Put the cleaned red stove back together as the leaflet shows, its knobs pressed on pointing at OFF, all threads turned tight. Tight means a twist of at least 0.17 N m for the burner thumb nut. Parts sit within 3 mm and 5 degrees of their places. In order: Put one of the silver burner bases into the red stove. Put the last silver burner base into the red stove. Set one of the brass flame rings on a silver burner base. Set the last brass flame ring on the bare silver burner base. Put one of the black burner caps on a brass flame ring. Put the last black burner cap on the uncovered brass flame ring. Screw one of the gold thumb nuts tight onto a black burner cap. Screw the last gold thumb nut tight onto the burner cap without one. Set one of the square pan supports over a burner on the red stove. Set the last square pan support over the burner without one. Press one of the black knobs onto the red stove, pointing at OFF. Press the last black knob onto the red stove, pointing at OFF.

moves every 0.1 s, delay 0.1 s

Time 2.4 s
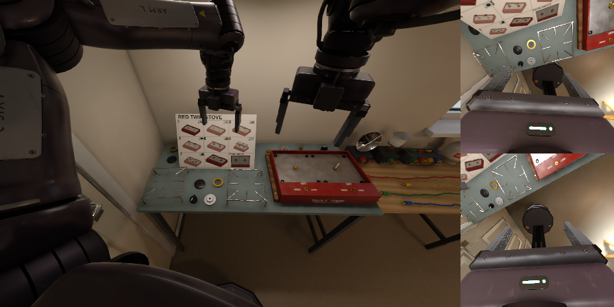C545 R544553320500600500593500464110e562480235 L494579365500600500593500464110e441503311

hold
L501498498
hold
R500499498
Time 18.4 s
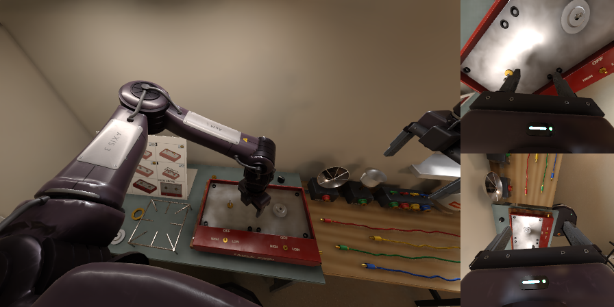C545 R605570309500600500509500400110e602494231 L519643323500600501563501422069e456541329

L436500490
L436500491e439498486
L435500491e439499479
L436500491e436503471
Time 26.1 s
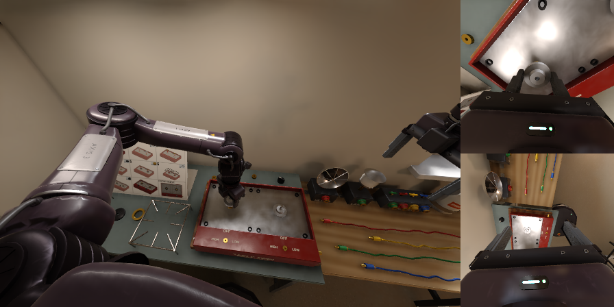C545 R605572309500600500509500400110e603495232 L503648333500600500562500422055e434552328

L499500499
L498500499
hold
hold
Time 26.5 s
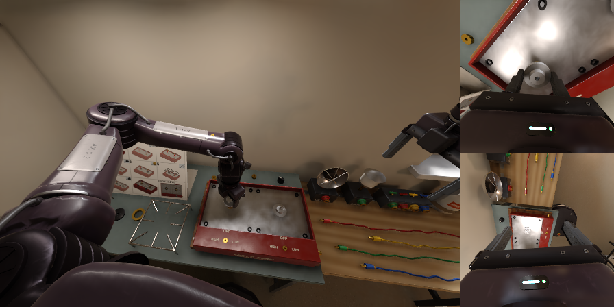C545 R605572309500600500509500400110e603495231 L502648333500600500562500422055e434552328

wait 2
L499501500
L499503500
L499504499
L500505499
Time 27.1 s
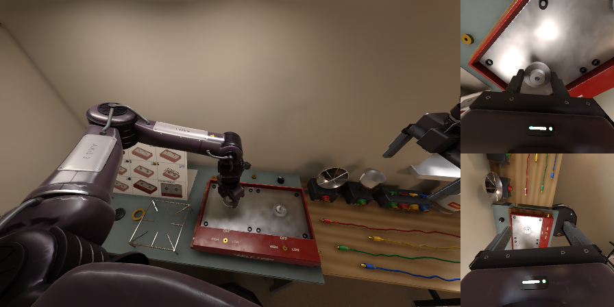C545 R605572309500600500509500400110e603495232 L502648334500600500562500422055e434552328

L500505499
L499505499
L499505499
L499505499
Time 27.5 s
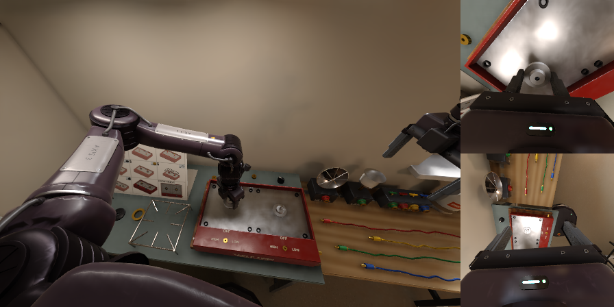C545 R605572309500600500509500400110e603495231 L502651334500600500562500422055e434554328

L500504499
L500504499
L499505499
L499505499
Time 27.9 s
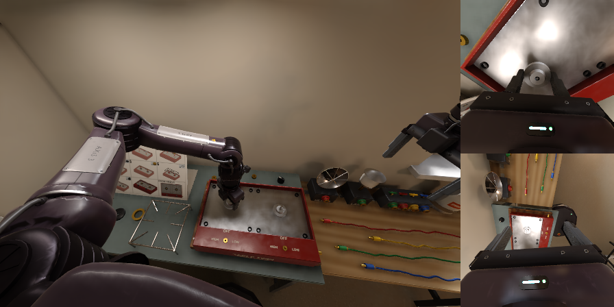C545 R605572309500600500509500400110e603495231 L502654334500600500562500422055e435555328

L499505499
L499505499
L499505499
L500504499
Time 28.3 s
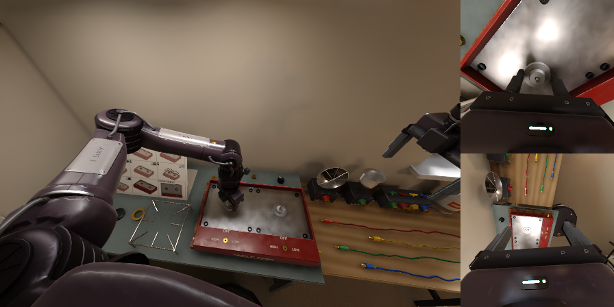C545 R605572309500600500509500400110e603495231 L502656333500600500562500422055e435556328

L500504499
L499504499
L499502499
hold
